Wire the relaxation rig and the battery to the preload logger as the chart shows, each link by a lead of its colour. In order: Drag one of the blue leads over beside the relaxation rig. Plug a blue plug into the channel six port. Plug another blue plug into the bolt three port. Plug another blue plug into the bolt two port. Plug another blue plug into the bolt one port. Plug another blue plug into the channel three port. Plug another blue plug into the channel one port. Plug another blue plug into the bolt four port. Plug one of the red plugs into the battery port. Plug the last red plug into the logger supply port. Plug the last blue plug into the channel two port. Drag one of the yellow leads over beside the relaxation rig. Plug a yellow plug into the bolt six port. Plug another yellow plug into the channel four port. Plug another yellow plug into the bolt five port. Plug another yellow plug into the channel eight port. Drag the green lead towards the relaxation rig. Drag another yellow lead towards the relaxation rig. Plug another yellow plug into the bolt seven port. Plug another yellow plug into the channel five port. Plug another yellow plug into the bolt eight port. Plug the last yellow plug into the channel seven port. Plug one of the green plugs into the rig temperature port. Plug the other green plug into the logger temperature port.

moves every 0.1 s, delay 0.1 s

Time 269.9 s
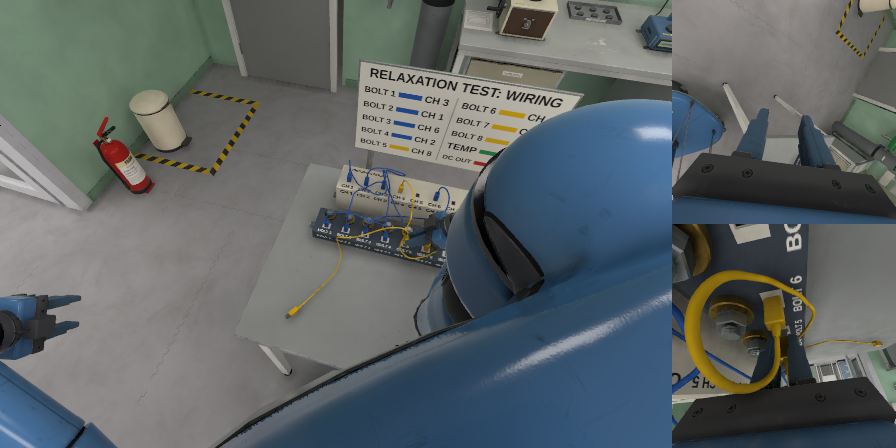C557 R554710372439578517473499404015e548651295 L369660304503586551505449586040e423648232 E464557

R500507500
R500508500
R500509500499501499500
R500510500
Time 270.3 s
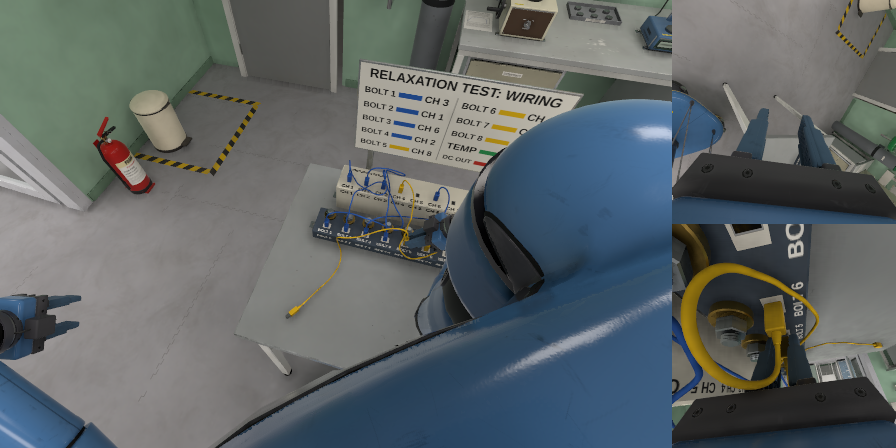C557 R554711373439577517473500404015e549651296 L369660304503586551505449586040e423648232 E464557

R500512500
hold
R500506500
R500503500
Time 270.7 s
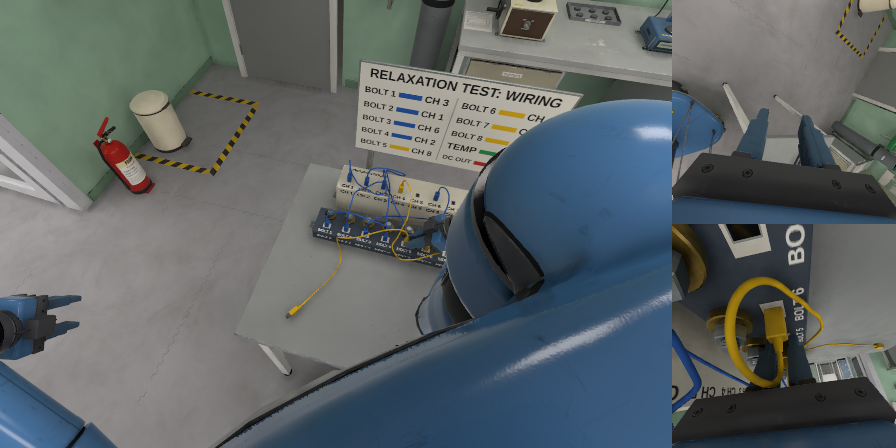C557 R554713373438577517472500404015e549651297 L369660304503586551505449586040e424648232 E464557

R500501500
R500498500
hold
R500498500
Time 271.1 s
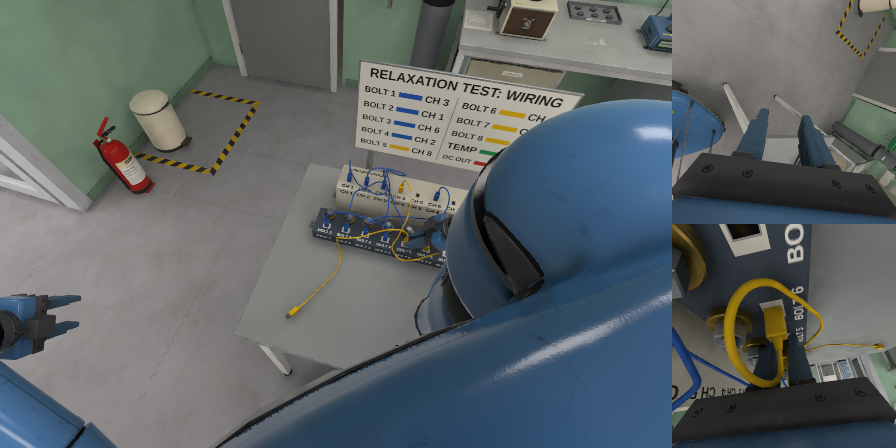C557 R554712372439578517472499404015e548651295 L369660304503586551505449586040e423648231 E464557

hold
hold
R501499500500500501513
R502500500
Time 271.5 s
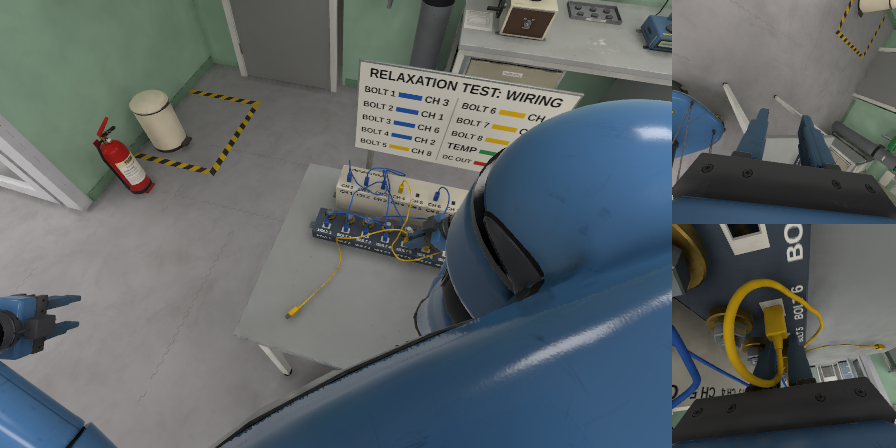C557 R554712372440578517472499404015e548651295 L369660304503586551505449586040e423648231 E464557

hold
hold
hold
R500501501499500500500
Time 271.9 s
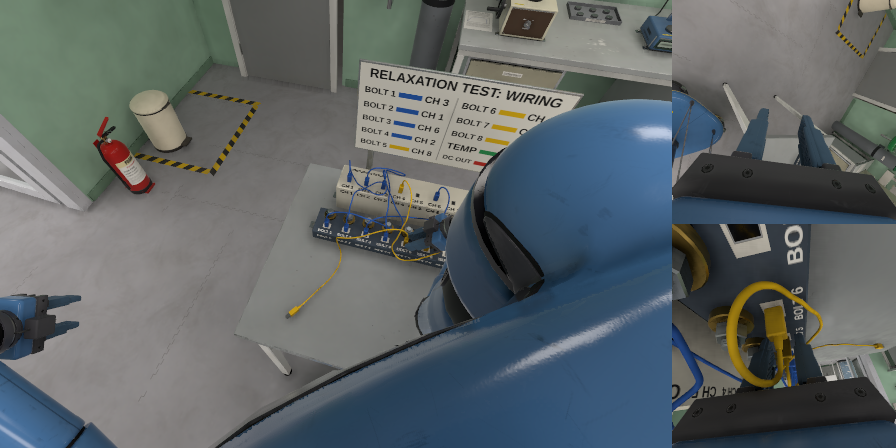C557 R555712372439578517472499404028e549651296 L369660304503586551505449586040e423648232 E464557

hold
hold
R508491499
R514478497
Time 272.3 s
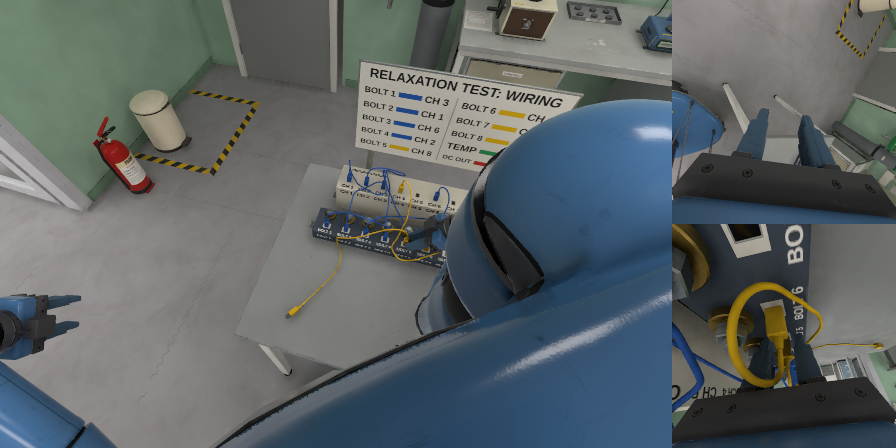C557 R554712372439578516472498404027e549651296 L369660304503586551505449586040e423648232 E464557

R509463495497505501500
R498452493492511503508
R481450493488517505500
R465454493485522507500
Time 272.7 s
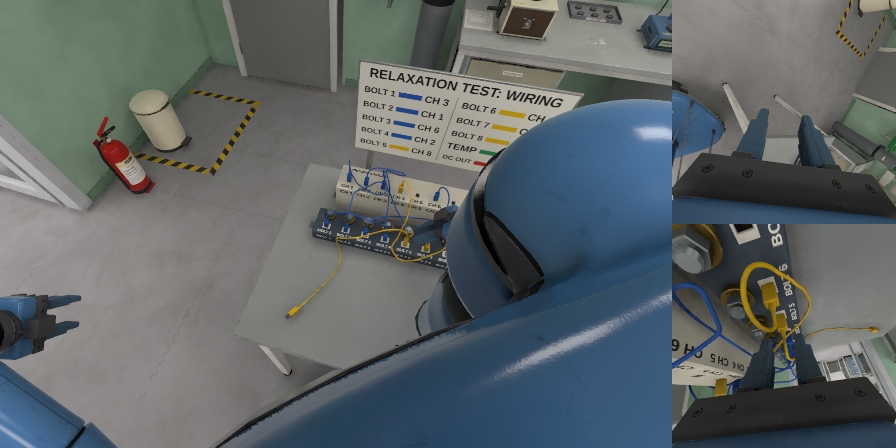C557 R557697370439578517464493407028e548651293 L369660304503586551505449586040e423648231 E464557

R456462491483524507500
R453472488480525506500
R453489485476524505500
R455505481473522504500
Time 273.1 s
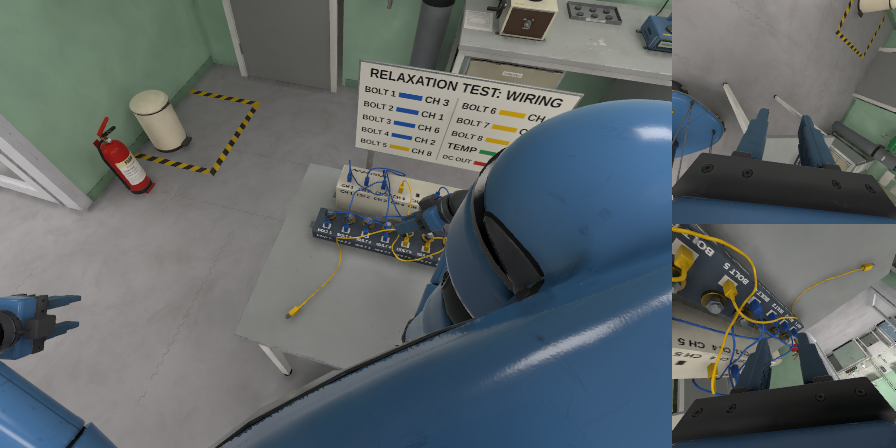C557 R541680366440577519436468430036e541653285 L369660304503586551505449586040e423648232 E464557

R457516479470520502500
R460521478469518501500
R461524477469518500500
R462525477469517498500
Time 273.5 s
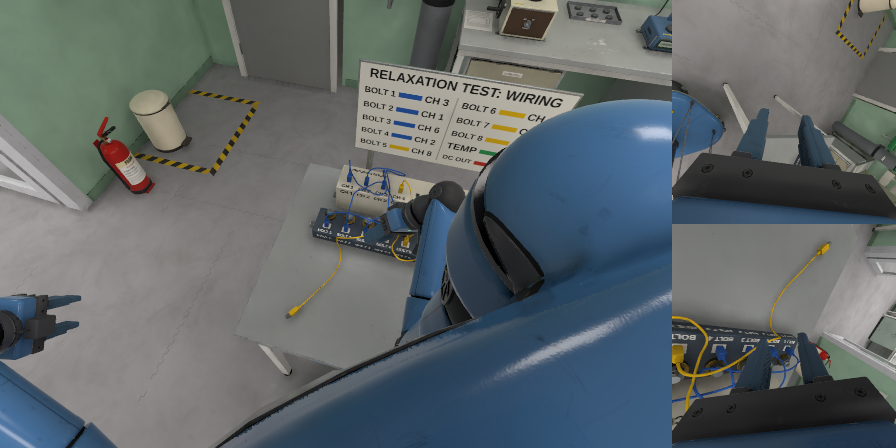C557 R521686358441581503422444473036e537654280 L369660304503586551505449586040e423648232 E464557

R463525477468516497500
R464525477468516496500
R464525477469517495500
R464525477469517494500
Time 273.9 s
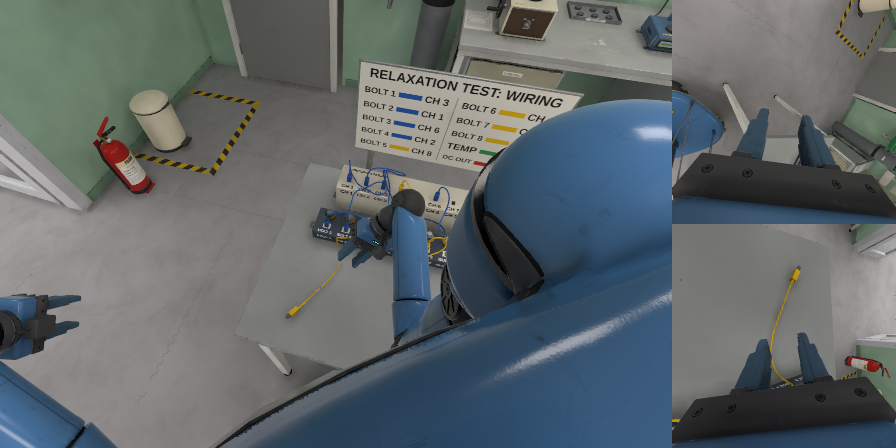C557 R505697348443579479418447522036e536654280 L369660304503586551505449586040e423648232 E464557

R464524476469517494500
R465523476470516493500
R469520479473514494500
R475516483477512495500
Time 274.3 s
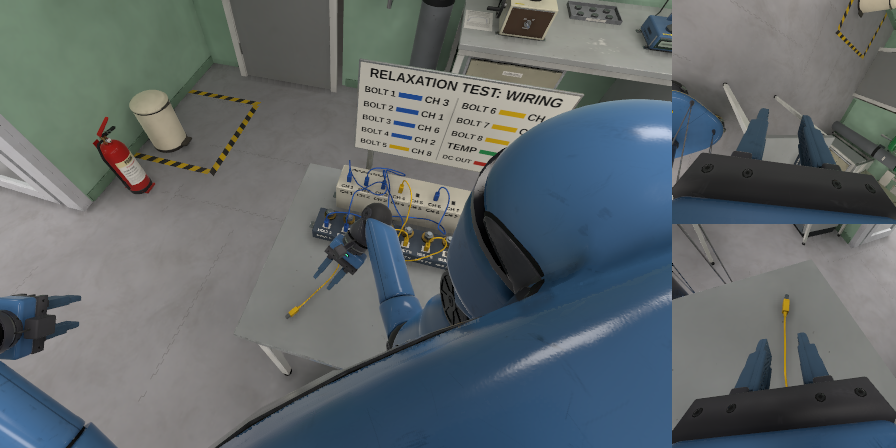C557 R489708337442570458425475561036e535654284 L369660304503586551505449586040e423648232 E464557

R482512488483509496500
R488508492488506497500
R494504496494504499500
R498501499
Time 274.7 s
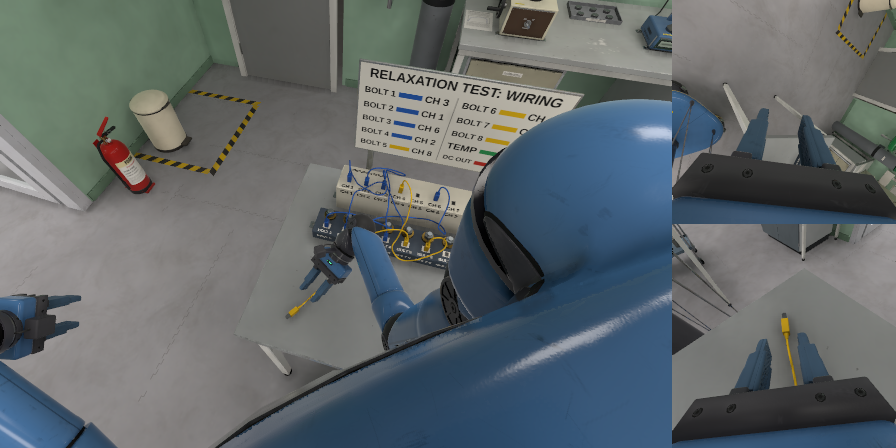C557 R480713331440561448434499575036e533653288 L369660304503586551505449586040e423648231 E464557

R500500500500500500500
hold
R499501499500500500487
R491506493499500502500
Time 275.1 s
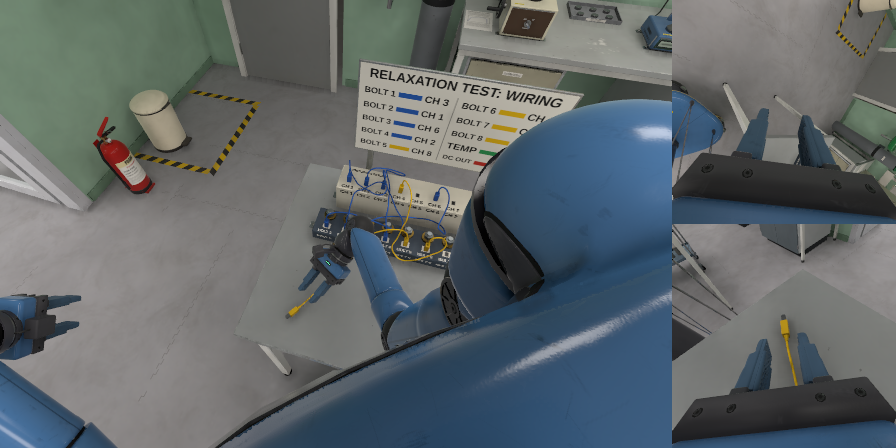C557 R480714331439560448435500576036e533653288 L369660304503586551505449586040e423648232 E464557

R484512487498499503500
R483515486
R484514487
R488512489
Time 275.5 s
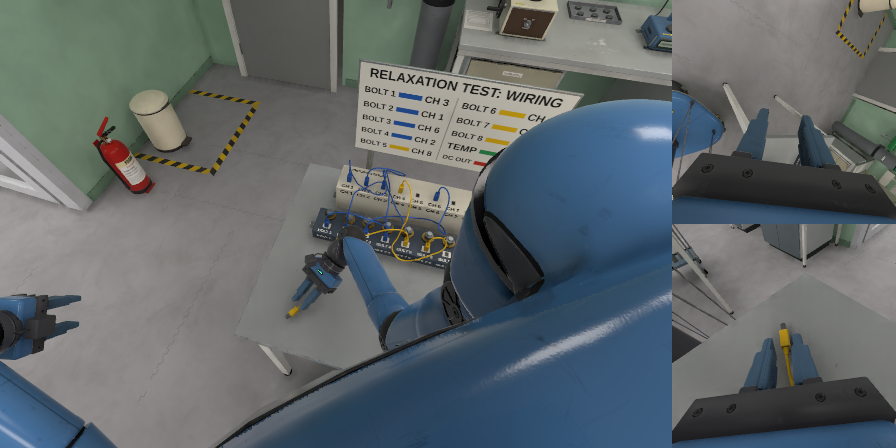C557 R473719326438557446434500575023e532653288 L369660304503586551505449586040e423648232 E464557

R492509492
R496504496
R499501499
hold
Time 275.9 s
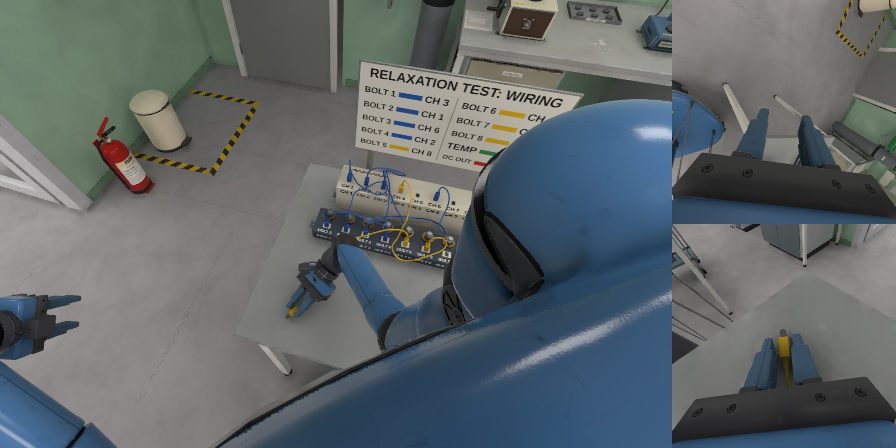C557 R470722323438557446434500575023e531653288 L369660304503586551505449586040e423648232 E464557

R500500500500500500477
hold
hold
hold
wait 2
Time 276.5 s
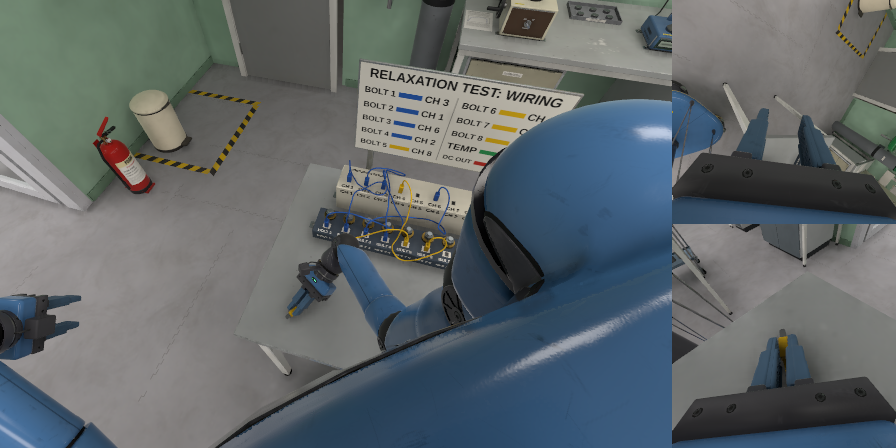C557 R470722323438557446434500575012e531653288 L369660304503586551505449586040e423648232 E464557

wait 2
R500486500
R503471502501500500500
R519465510508500499500
R537464519515499498500
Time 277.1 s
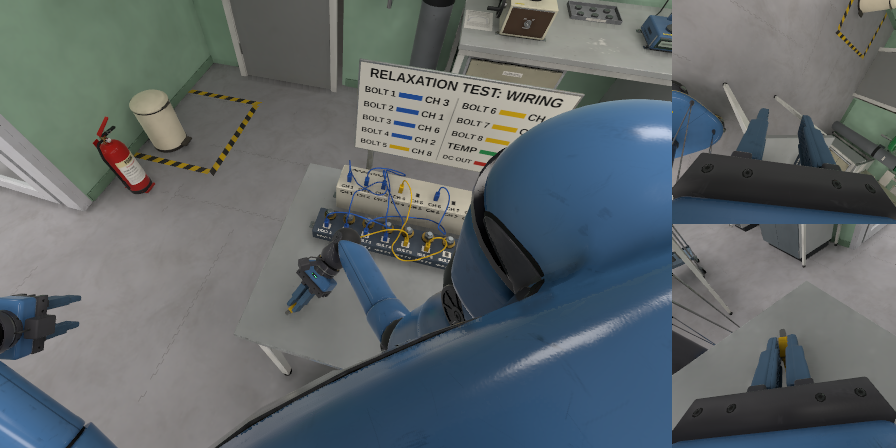C557 R472714324439559448434498575012e533653285 L369660304503586551505449586040e423648231 E464557

R548467525520499497500
R552472528522499496500
R554475528522499494500
R554476527523499493500
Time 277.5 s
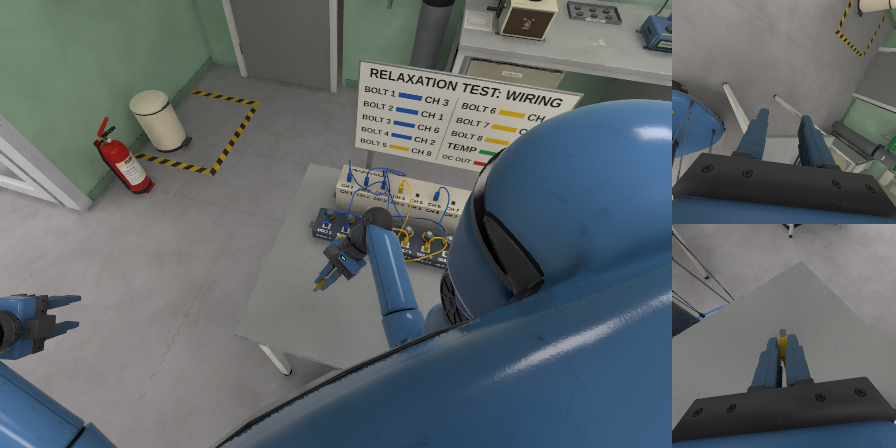C557 R492700336442575468433479571012e536654276 L369660304503586551505449586040e423648232 E464557

R554476527523499492500
R554475527523499491500
R554474526522499491500
R554473526521499490500
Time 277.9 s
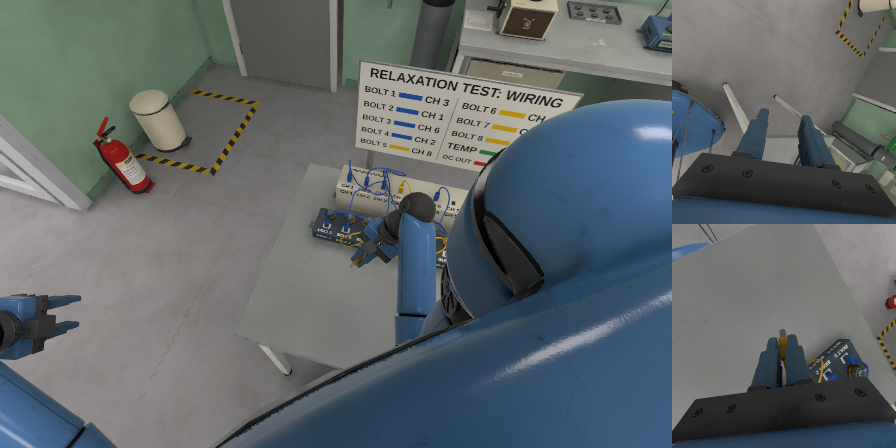C557 R516689347452588496429464560012e536654272 L369660304503586551505449586040e423648232 E464557

R554473526520499488500
R555474527519499487500
R555477528518499487500
R555480530517499486500
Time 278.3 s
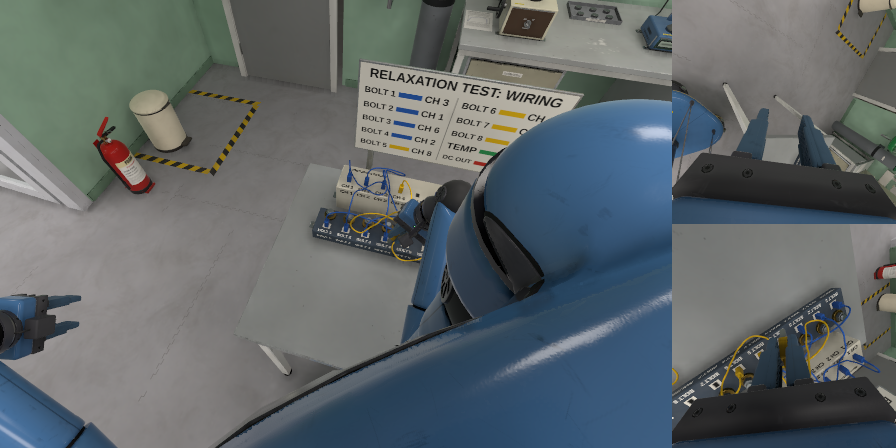C557 R540678359467592523422460548012e536654275 L369660304503586551505449586040e423648232 E464557

R555482531515498485500
R556483532513498485500
R557485533512499485500
R557487533511499484500
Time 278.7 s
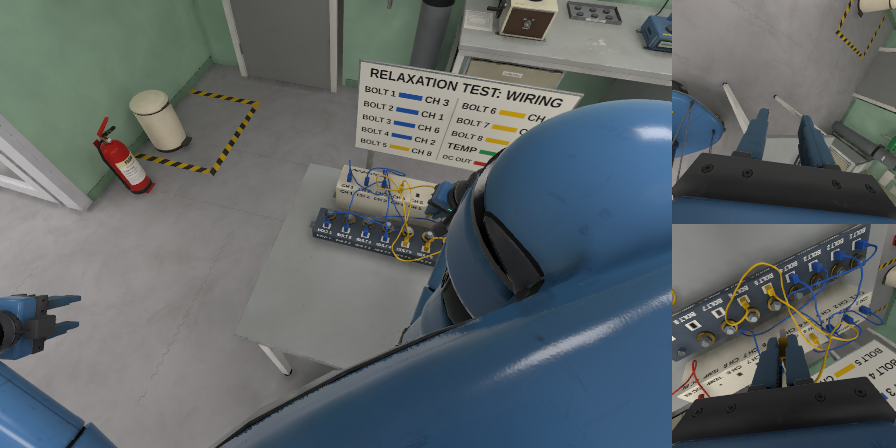C557 R564670372485590542413468537012e540654283 L369660304503586551505449586040e423648232 E464557

R557492532510498483500
R557499531508498484500
R553516528505498485500
R546532524502497485500
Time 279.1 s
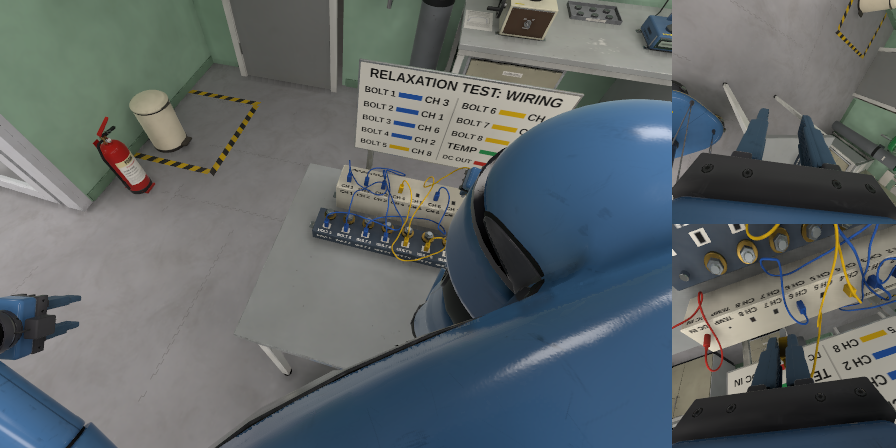C557 R589668386504585553406485531012e547652292 L369660304503586551505449586040e423648232 E464557

R535540517501498488500
R523539511500499492500
R512532505500499495500
R504524501
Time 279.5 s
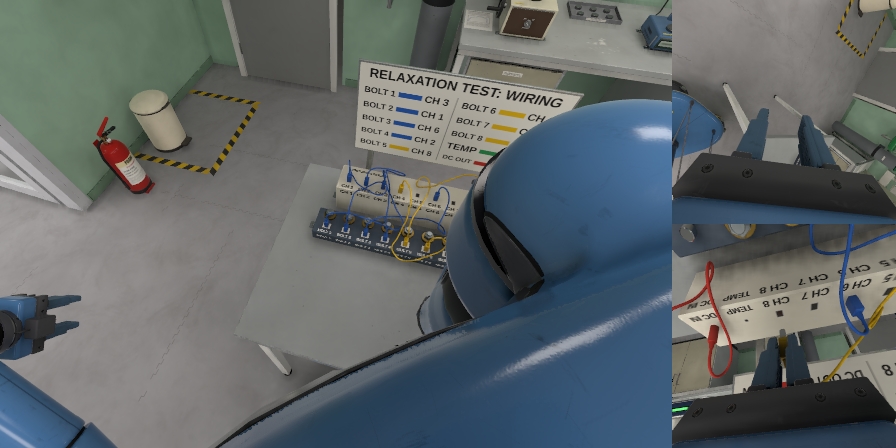C557 R602685393515583553404499528012e550651296 L369660304503586551505449586040e423648231 E464557

R500514499
hold
hold
hold
R500501500
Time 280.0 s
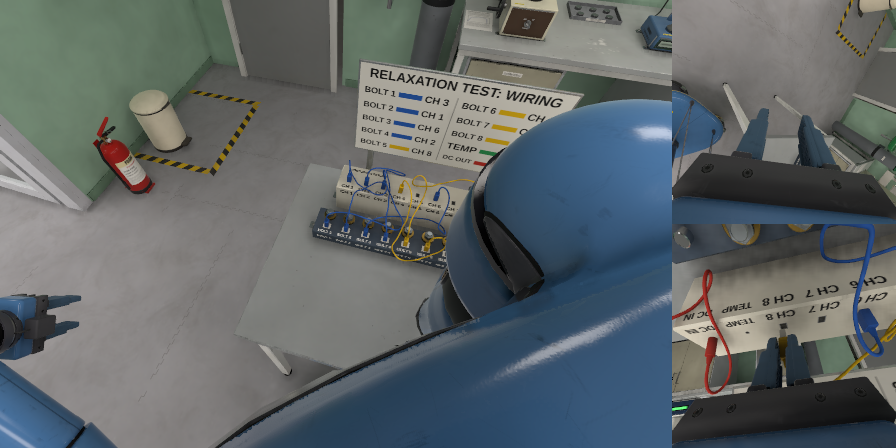C557 R602690393516583554404500528012e549651295 L369660304503586551505449586040e423648232 E464557

R499503501
R498504501
R499505501501499500500
R500506500
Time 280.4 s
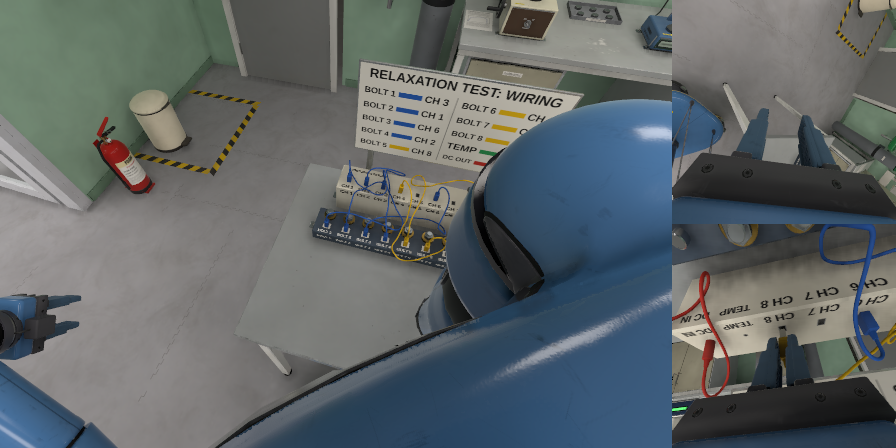C557 R602691393515583554404500528012e549651295 L369660304503586551505449586040e423648232 E464557

R500506499500500500500
R500507499
R500508501
R500508500
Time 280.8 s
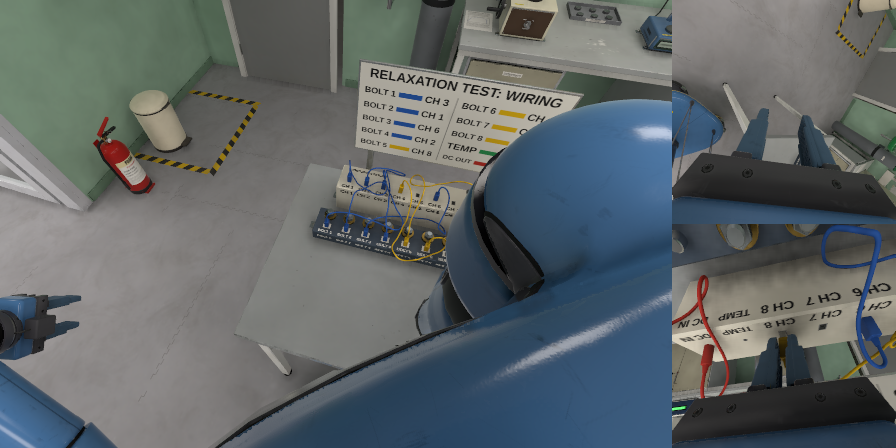C557 R602693394515582555404500527012e549651295 L369660304503586551505449586040e424648232 E464557

R500508500
R500510500
R500511500
R500513500
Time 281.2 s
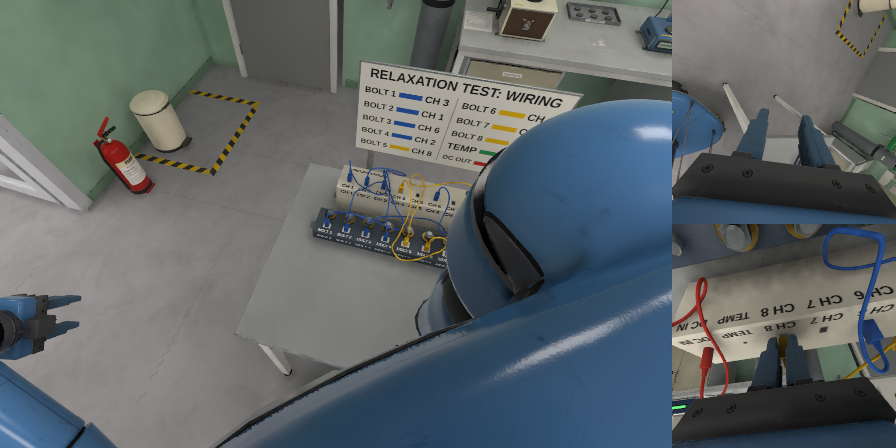C557 R602694394516582555404500527012e549651295 L370660304503586551505449586040e424648232 E464557

R499514500
R500509500
R500506500
R500503500
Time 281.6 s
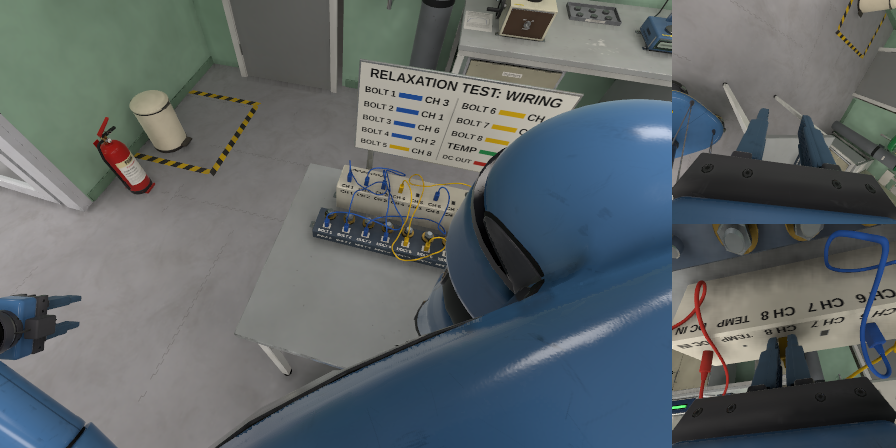C557 R602695394516582556404500527012e549651295 L370660304503586551505449586040e424648232 E464557

R500501501
R500499501
R500498501
hold
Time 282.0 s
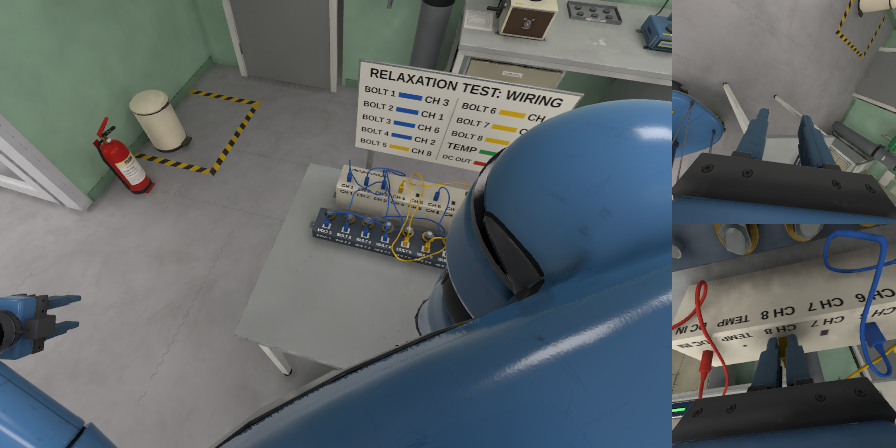C557 R601695393515583554404500527012e549651294 L369660304503586551505449586040e423648232 E464557

hold
R500499500500500500513
R500500500
hold
hold
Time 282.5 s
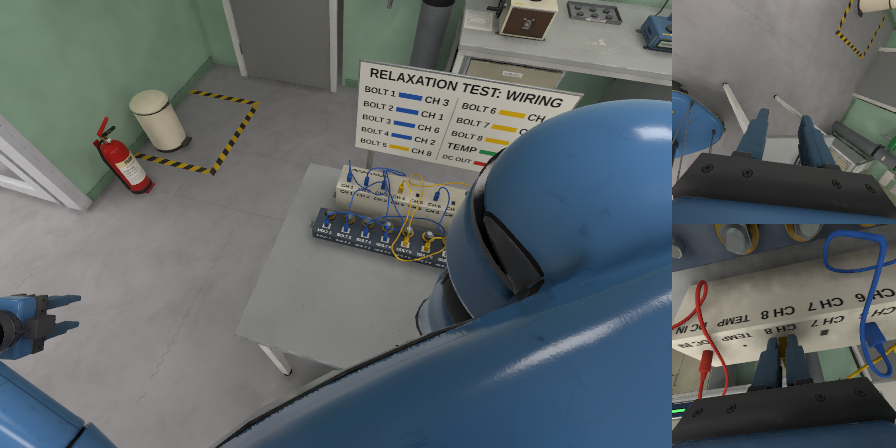C557 R602695393515583554404500527019e549651295 L369660304503586551505449586040e423648232 E464557

R500501499
hold
hold
hold
R499488493 L508508499497503501500
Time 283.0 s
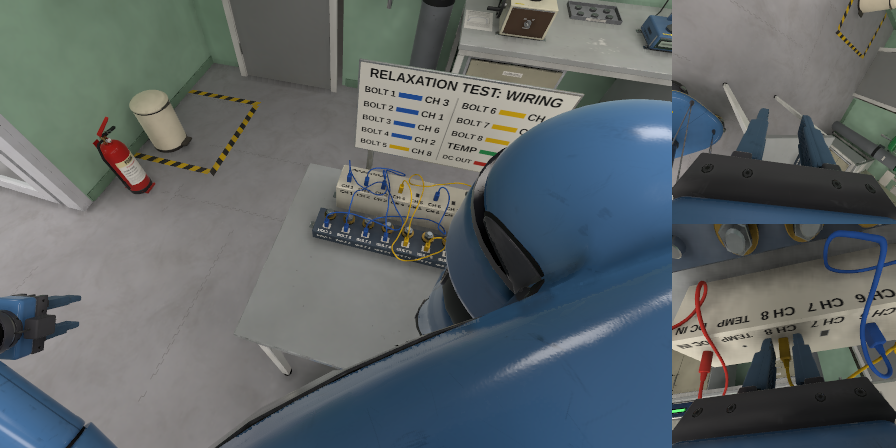C557 R601695393515583554404500527025e549651295 L369660304503586551505449586040e423648232 E464557

R497476487 L518518499494505501500
R489463485501495499500 L528527498492508502500
R480454486501488496515 L536534497489511503504
R469457492500479492500 L539537496488512503500
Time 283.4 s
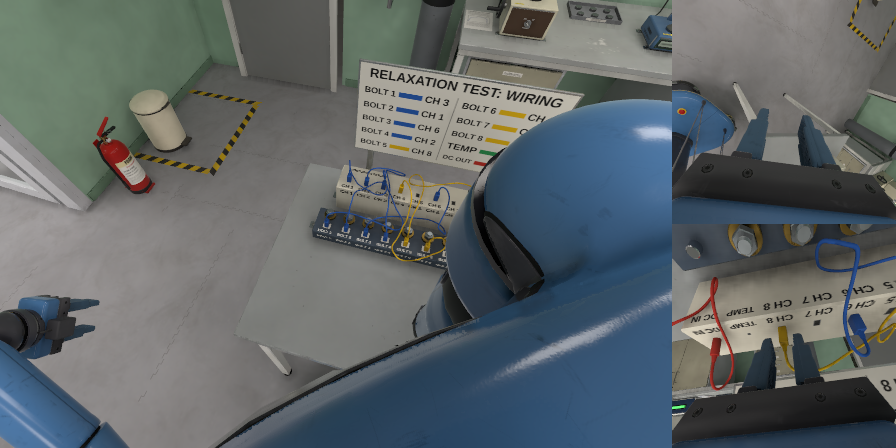C557 R599685388514583555403500524025e547652291 L377667303505590543513456589040e428650230 E464557

R461464499500471490500 L539537496489512503500
R456475503500467489500 L539538495489512503500
R455484505500466488500 L539537495489512503500
R455490505501466489500 L540536494489512503500
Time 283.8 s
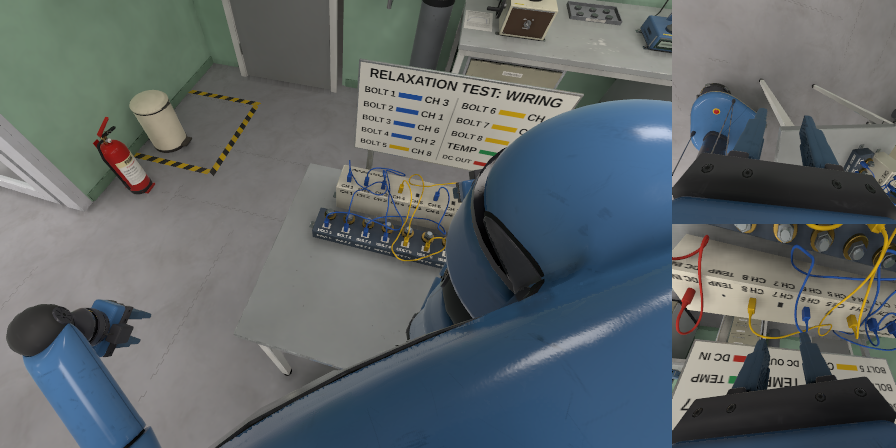C557 R583670387504581558402515485040e544653289 L394684301506596526532474591044e437652227 E464557

R455493505501466489500 L540536493490513504500
R456494504502466489500 L540536492490513504500
R456494503502465489500 L539534492491512504500
R456495503503466490500 L532529493493510503500
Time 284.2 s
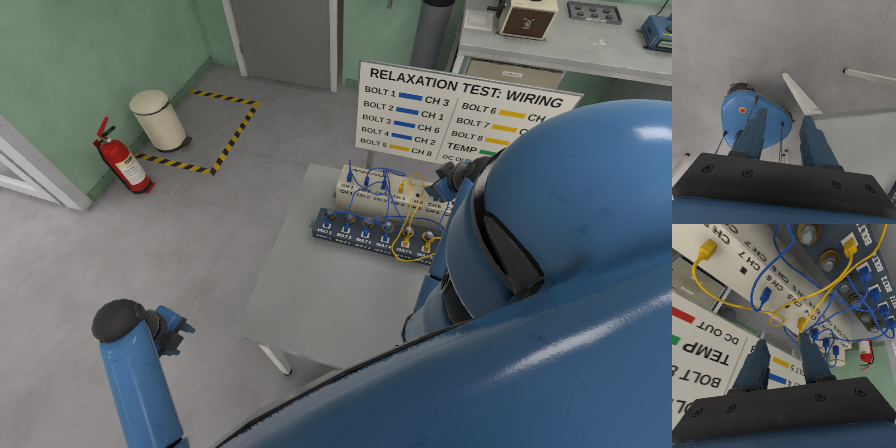C557 R563666389488581558426532440040e542653289 L412701298504600508550491586044e444653222 E464557

R456495503504467490500 L524522495495508502500
R455495502504466490500 L513511498498505501500
R456495502504466490500 L504503499
R457495501505466490500
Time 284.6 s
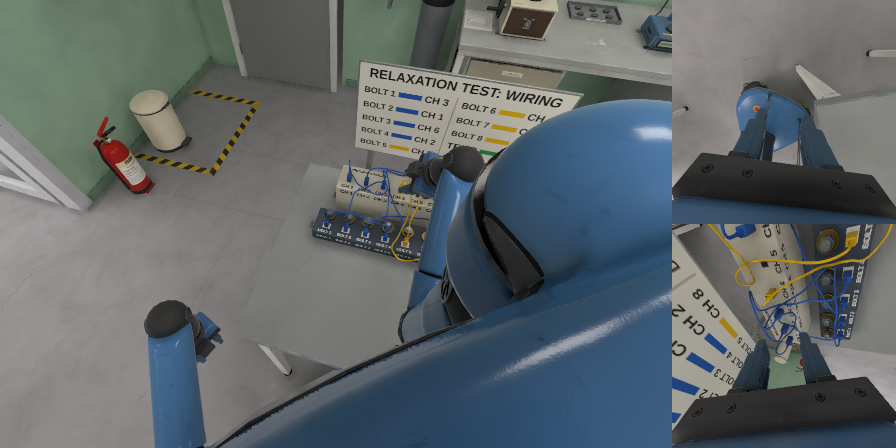C557 R543664390473582551472544415040e540652292 L423710296500600500561500579044e446654220 E464557

R457495500505466490500
R457495500506467491500
R457495500506467491500
R457495499506466491500
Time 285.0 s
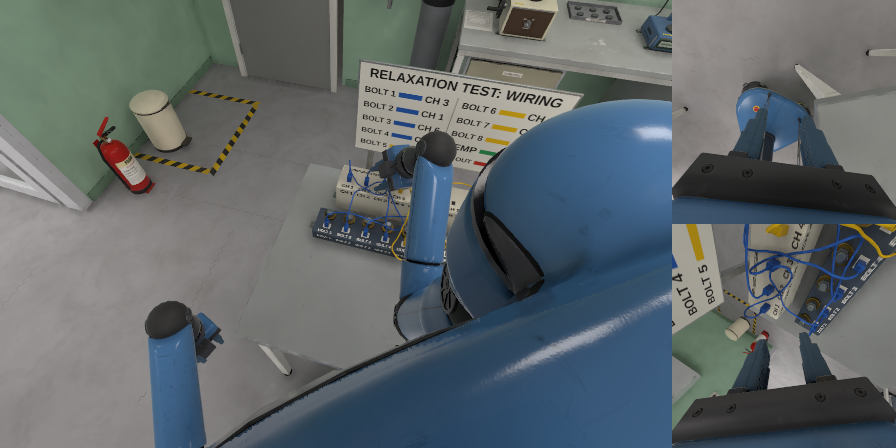C557 R524662391462583540525551418040e539651297 L423710296500600500561500579044e446654219 E464557

R458496499506467492500
R465496499506472493500
R474496499505479495500
R486497499503489497500
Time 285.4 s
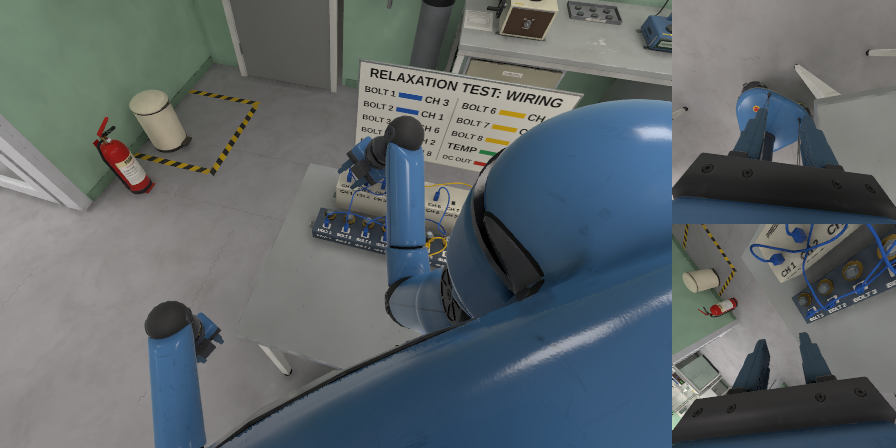C557 R506660390456586528566552445040e535649304 L423710296500600500561500579044e446654219 E464557

R496499499
hold
R501500500500500501500
hold
